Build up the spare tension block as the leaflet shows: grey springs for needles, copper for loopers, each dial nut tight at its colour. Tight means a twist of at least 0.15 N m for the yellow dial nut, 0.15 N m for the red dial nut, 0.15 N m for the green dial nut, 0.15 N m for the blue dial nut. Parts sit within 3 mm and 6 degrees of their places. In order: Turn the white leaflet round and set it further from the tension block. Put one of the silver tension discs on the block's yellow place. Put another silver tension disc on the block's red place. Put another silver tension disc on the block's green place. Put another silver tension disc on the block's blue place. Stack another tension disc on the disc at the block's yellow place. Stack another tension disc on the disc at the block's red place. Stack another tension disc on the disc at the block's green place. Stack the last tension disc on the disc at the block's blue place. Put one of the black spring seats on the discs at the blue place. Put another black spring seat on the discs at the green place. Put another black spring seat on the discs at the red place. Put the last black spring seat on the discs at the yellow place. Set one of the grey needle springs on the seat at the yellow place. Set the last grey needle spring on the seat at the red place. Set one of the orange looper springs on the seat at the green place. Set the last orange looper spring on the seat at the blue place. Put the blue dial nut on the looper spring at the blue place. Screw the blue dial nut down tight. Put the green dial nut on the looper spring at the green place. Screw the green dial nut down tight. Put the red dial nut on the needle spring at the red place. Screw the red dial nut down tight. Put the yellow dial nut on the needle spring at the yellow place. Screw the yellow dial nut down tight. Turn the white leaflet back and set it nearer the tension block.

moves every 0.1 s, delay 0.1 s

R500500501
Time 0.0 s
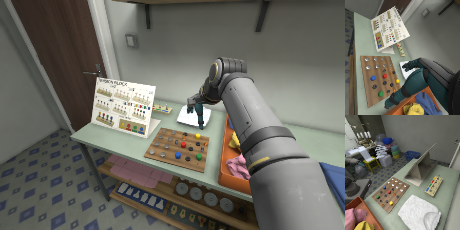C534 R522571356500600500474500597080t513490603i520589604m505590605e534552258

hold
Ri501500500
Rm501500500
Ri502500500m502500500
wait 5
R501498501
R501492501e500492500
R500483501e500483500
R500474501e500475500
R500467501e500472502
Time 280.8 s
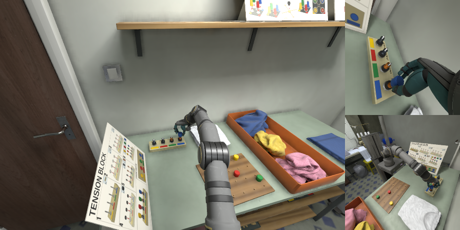C534 R514646422501600501424500565029t513518605i520560605m505560606e534589330

Rt500501500i500499500m500498500
R501500500499499500500t500506500i500495500m500494500
R501500500499498500500
R500500500500497500500t500501500i499495500m500494499
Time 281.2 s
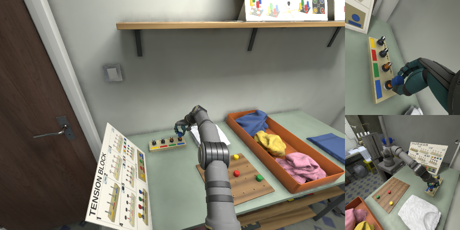C534 R515646422500600500423500564024t513521605i521557605m505557606e534590330

R500500500500497500500t500502500i499499500m500497499
R500500500500497500500t500509498i499497499m500495498
R501500500500501500500t501516496i499494498m500493497
R500500500500518500500t501519494i499492497m499491496
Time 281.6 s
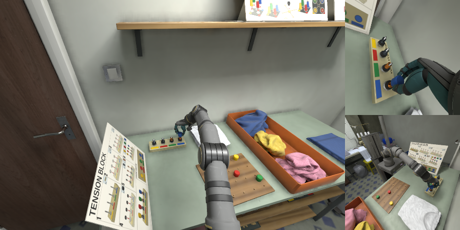C534 R515646422500600500421500561022t513521605i520556605m506556606e534591331

R500499500500538500500i499493498
R500499500500554500500t501517495
R500500499500561500500m500492497
R501500499500563500500e442483479
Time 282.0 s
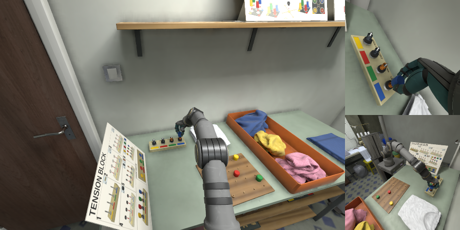C534 R514646423500600499452501588021t512522605i520555605m505555605e530582326

R501500500501564500500
R501499500501564500500
R500499500501564499500
R500498500501564499500
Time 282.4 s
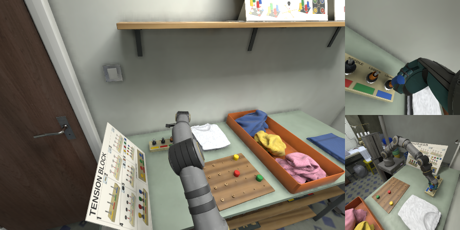C534 R515646422499600498521502598020t512523604i520556605m505556605e512579321

R500498501501564498500
R499498500501551498500
R499499499501531498500
R500499499501514499500
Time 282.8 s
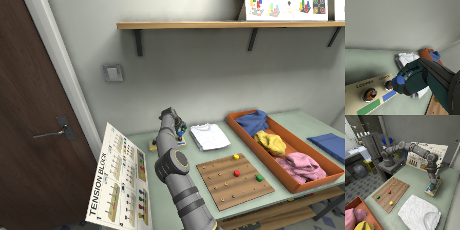C534 R515646423499600500577501564021t512522604i520555605m505556605e502595324

hold
hold
hold
R500499499500499500500t502512497i499495499m500494498
R500499500500495500500t500503499i500498499m500498499
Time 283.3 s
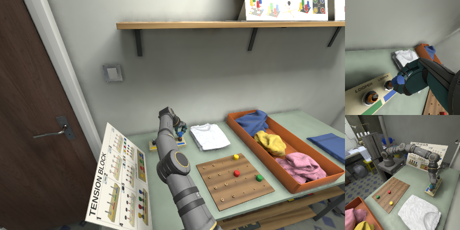C534 R515646422500600500581500559021t512522604i520555605m505556606e503598326

R500499500500479500500t500499500i500501500m500501500
R501499500500460500500t500499500i500501500m500501500
R501499499500445500500t500499500i500502500m500502500
R501501498500439500500t500498500i500503500m500502500
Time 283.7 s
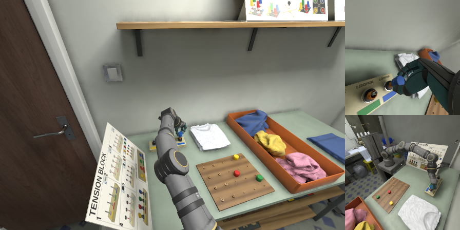C534 R515646423499600500569500573024t512520605i520557605m505558606e501593323

R501501499500437500500t500498500m500503500
R500500500501437500500
R500497500501437500500
R500495501502436501500e560505516
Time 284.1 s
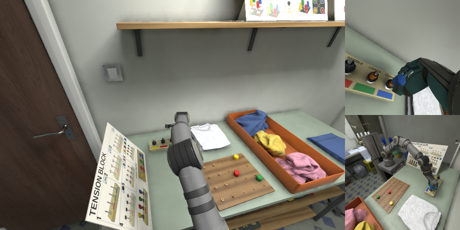C534 R515647422500600498506502600029t512518605i520559605m505560606e513579321

R501495501501436501500m500500499
R501496502501439502500
R502497501501456502500
hold
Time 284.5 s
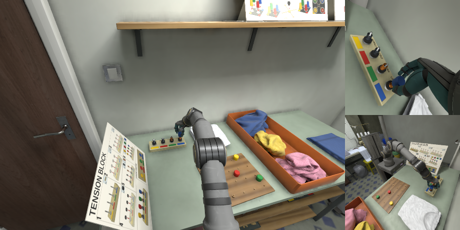C534 R514646422502600499439502580029t512518605i520560605m505561605e530583327

Rt500501500
R501500499500497501500
hold
R501500500
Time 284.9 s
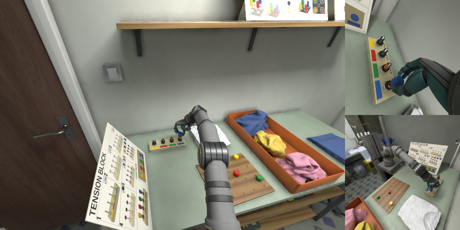C534 R514646422500600500424500565029t512518605i520560605m505561605e534589330

hold
hold
R501500500500499500500t500506500i500495500m500496500
hold
R500500500500498500500t500503500i500495500m500496500
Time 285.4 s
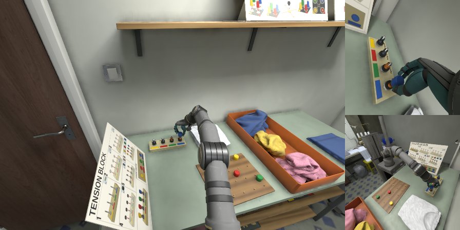C534 R515646422500600500424500564027t512520605i520559605m505560605e534590330

R500499500500497500500t500500499i500499500m500496501
R500500500500497500500t500505499i499498500m500499500
R500500500500500500500t501512497i499495498m500498498
R500500500500518500500t501515497i499493498m500496498
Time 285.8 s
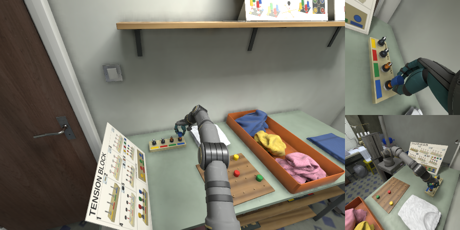C534 R515646422500600500422500563023t513520605i520556606m505556606e534591331

R499500500500539500500
R500499500500555500500m500496499
R500500500500562500500t502516495m500495498
R501500500500564500500t503517495i499493498m500494498
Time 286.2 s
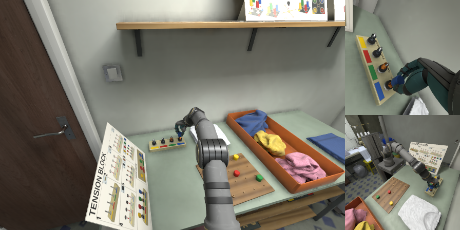C534 R514646423500600500439500579021t512522605i520555605m505556605e530582326

R501500500501564500500t504517495i499492498
R501499500501564500500
R500499501501564499500
R500498501501565499500
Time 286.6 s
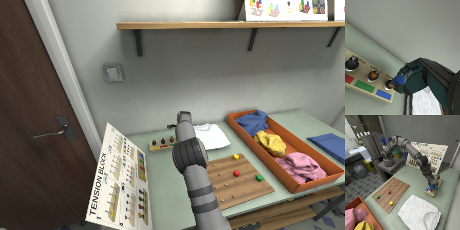C534 R515647422499600498514502599020t512523604i521556605m505557605e512579321

R500498501501564498500
R500499500501550498500
R500499500
R500499499501513499500
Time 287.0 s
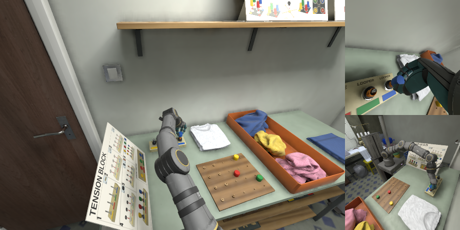C534 R515646423499600499574501567020t512523605i521555605m505556605e502595325

hold
hold
hold
R500499500500499500500t502510497i499495498m500496498
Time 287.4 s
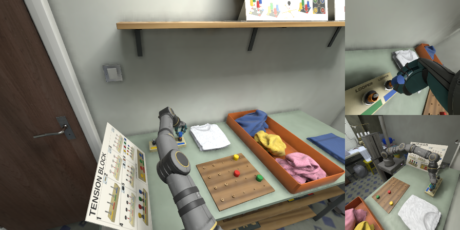C534 R515646422500600500581500559020t512523604i521556606m505557605e503598326

R500499500500495500500t500502500i500499500m500499500
R501499500500478500500t500499500i500501500m500501500
R501499500500460500500t500499500i500501500m500501500
R501500499500445500500t500499500i500502500m500502500e507452480
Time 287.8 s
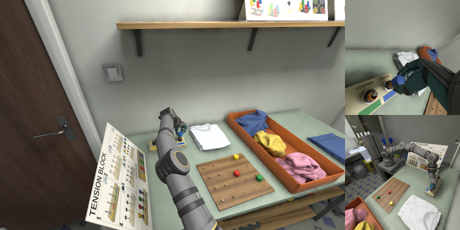C534 R515646423500600500577500564023t512521605i521557606m505558605e502596325

R501501499500439500500t500498500i500503500m500503500
R501501499500437500500t500497500i500503500
R501499500501437500500t500498500m500501500
R500497500501437500500i499501500
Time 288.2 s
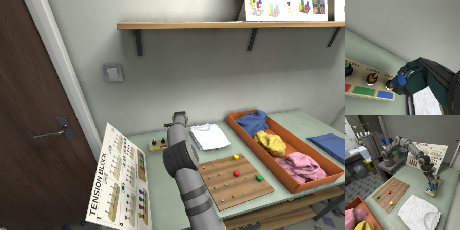C534 R515647422500600498514502599029t512519605i521560606m505561605e508581321

R500495501502437501500
R500495502502436501500
R501496502501439502500
R503497501501456502500
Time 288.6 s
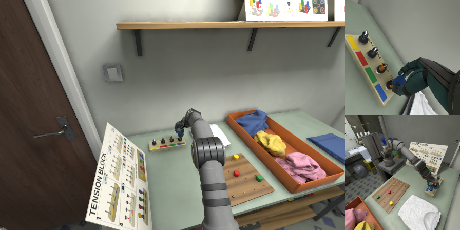C534 R514647422502600499446502584029t512518605i520560606m505561605e527580325

R504498500500476502500
hold
hold
hold
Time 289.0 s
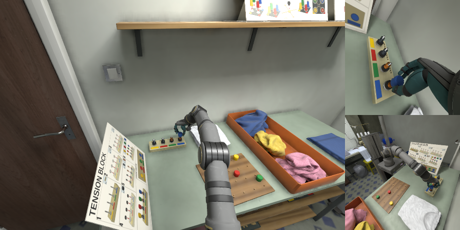C534 R515646422501600500424500565030t512518605i520560606m505561605e534589330

hold
R500500500500499500500t500507500i500494500m500495500
R500500500500498500500
R500500500500497500500t500506500i500494500m500495500
R500500500500497500500t500501500i500499500m500495500
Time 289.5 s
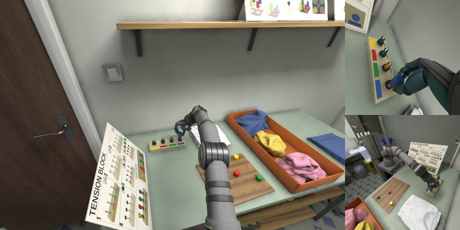C534 R515646422500600500423500564025t512520605i520557606m505558605e534590330

R500500500500497500500t501506498i499496499m500498499
R500500500500500500500t501513496i499494498m500496498
R500500500500517500500t502519494i499491497m500494497
R500500500500538500500m500493497
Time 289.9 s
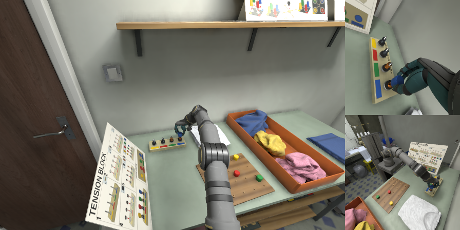C534 R515646422500600500421500562022t513521605i520555606m505556605e535591331

R500500499500554500500
R500500499500561500500
R500500499500563500500e441482478
R501500500501564500500
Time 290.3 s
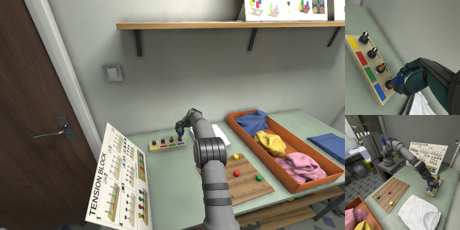C534 R514647422500600499460501592020t512522604i521555605m506556605e527579325

R501499500501564500500
R500499500501565499500
R500498501501565499500
R500498501501564498500
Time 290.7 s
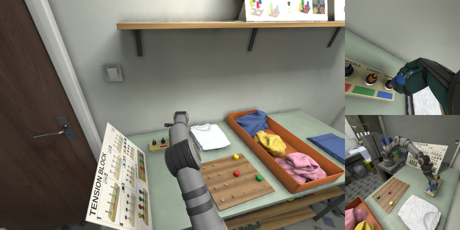C534 R515647422499600498530502595020t513523604i521556605m506556605e507582321

R499498500502551498500
R499499499501532498500
R500499499
hold
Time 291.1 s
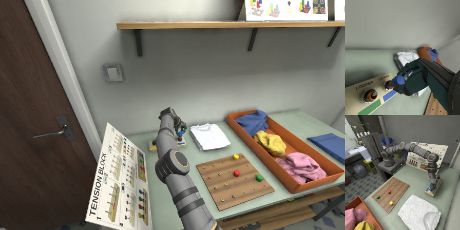C534 R515646422500600500579500562020t512522604i521555605m506556605e502597326

hold
hold
R500499499500499500500t502512497i498494498m499494498
R500499500500495500500t501504500i500498500m500498500
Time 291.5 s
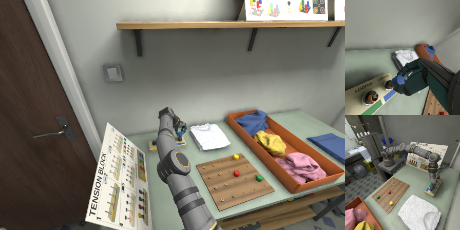C534 R515646422500600500581500559020t512523604i521555605m506556605e503599327

R500499500500479500500t500499500i500501500m500501500
R500499500500460500500t500499500i500501500m500501500
R501500499500446500500t500499500i500502500m500502500
R501501498500439500500t499498500i500503500m500502500
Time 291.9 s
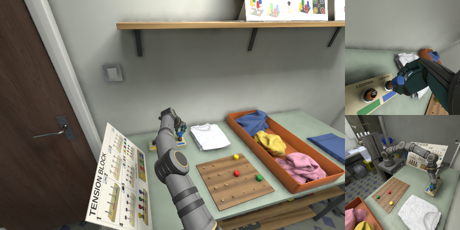C534 R515646423500600499569501573024t512520605i521556605m505558605e501593324

R501501499501437500500m500503500
R500499500501436500500m500501500
R500497501501436501500i500501500
R500495501501436501500t501499500
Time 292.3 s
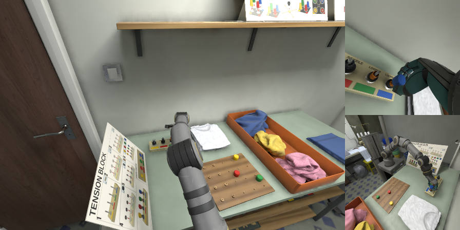C534 R515648422500600498515502599028t512519605i521559605m505560605e513579321

R501495501501436502500e552524522
R502496501501440502500t501500500i499500500
R502497501501456502500
hold
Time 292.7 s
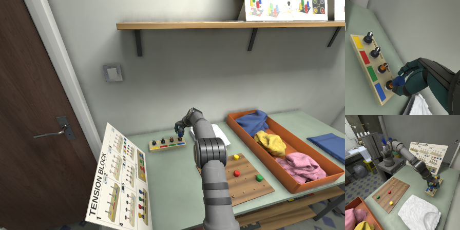C534 R514647422502600499439502579029t512518605i521560606m505560605e530583327

hold
hold
hold
hold
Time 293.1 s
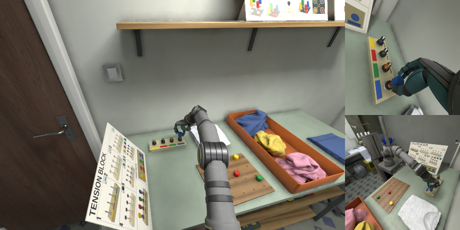C534 R514646422500600500424500565029t513518605i520560606m505560605e534590330

R501500500500499500500t500506500i500494500m500495500
R501500500500498500500
R501500500500497500500t500503500i500494500m500495500
R500499500500497500500t500504499i500498499m500498499
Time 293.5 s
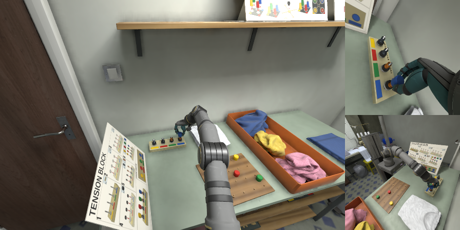C534 R515646422500600500423500564023t513521605i520556606m505557606e534590330

R500500500500497500500t501510497i499495498m500496498
R500500500500500500500t501516495i499493497m500493497
R500499500500518500500t501518495i499492498m500492497
R500499500500539500500i499492498
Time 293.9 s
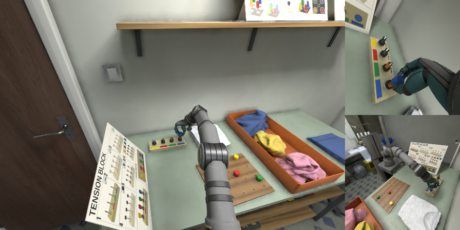C534 R515647422500600500422500563021t513522604i520555605m505556605e534591331

R500499499500556500500
R500500499500563500500
R501500499500564500500
R501500500501564500500
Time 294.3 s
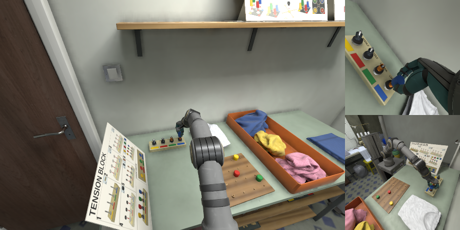C534 R514647422500600499470502595020t511522604i520555605m506556605e526579324

R501499500501564500500
R500499500502564499500
R500498500501565499500
R500498501501564498500
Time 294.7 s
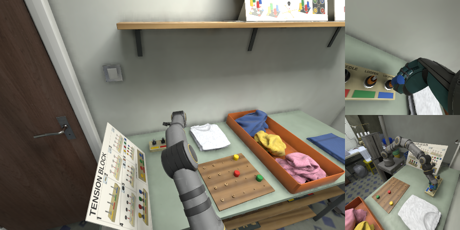C534 R515647422499600498540502592020t512523604i521555605m506556605e507582321

R499499500501550498500
Rt503517495
R500499499501512499500
hold
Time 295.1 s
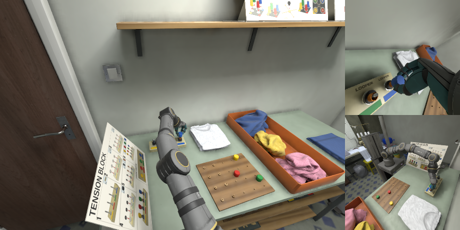C534 R515647422500600500580500560021t511522605i520555605m506556605e502597326

hold
hold
R500499500500499500500t502510497i499495498m499495498
R500499500500495500500t500502500i500499500m500499500
R500499500500479500500t500499500i500501500m500501500
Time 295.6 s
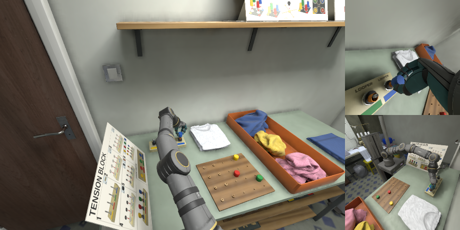C534 R515647422500600500581500559021t512522605i520555605m506556605e503598326

R500499500500460500500t500499500i500501500m501501500
R501500499500446500500t500498500i500502500m500502500
R501501498500439500500t500498500i500503500m500503500
R501501498500437500500t500497500i500503500e546460496
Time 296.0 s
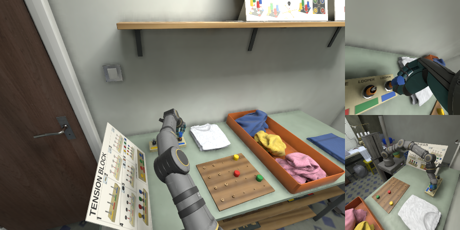C534 R515646423500600499556501583025t512520605i521557605m506558606e502588322

R500499499501437500500t500498500
R500497501501437500500t500499500
R501496502501437501500t501500500
R501496502501436502500t501501500
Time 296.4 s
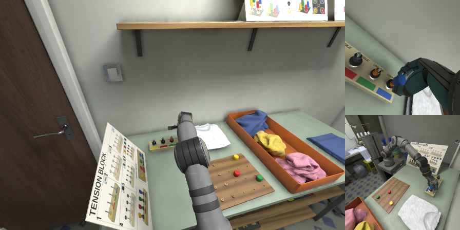C534 R514648422501600498488502599030t512518605i521560605m506561606e518578322

R502496501501439502500m500499500
R503497501501456502500
R503498500
hold
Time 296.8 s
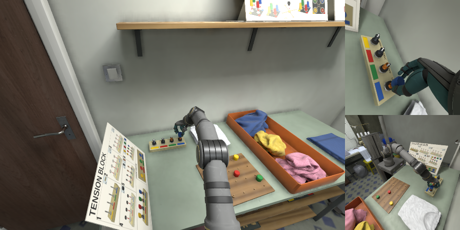C534 R514647423501600500429501571029t513518605i521560605m506560606e533587329

hold
hold
hold
R501500500500499501500t500506500i499495500m500494500
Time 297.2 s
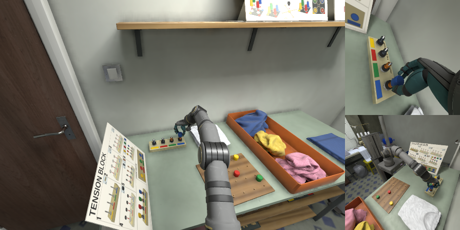C534 R514646422500600500424500565029t513518605i521560605m506560606e534590330

R501500500500498500500
R501500500500497500500t500503500i500495500m500494500
R500499500500497500500i500499500m500498499
R500500500500497500500t500509498i500497499m500496498
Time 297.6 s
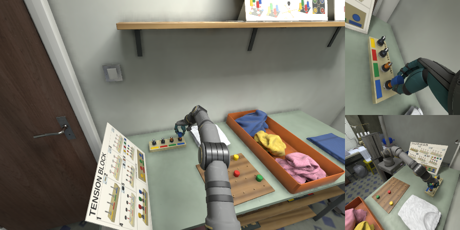C534 R515646423500600500423500563023t513520605i520556606m506556606e534590330

R500500500500500500500t501515496i499494498m499493497
R500500500500518500500t501519494i499492497m499491496
R500500500500539500500i499493498
R500499499500555500500i499493498
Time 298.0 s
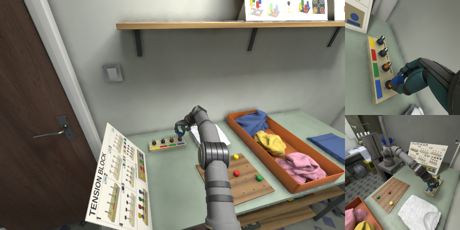C534 R514647423500600500424500565021t514522605i520555605m505555605e534590330

R500500499500562500500m500492497
R501500499500564500500
R501500500501564500500
R501499500501564500500e431520489
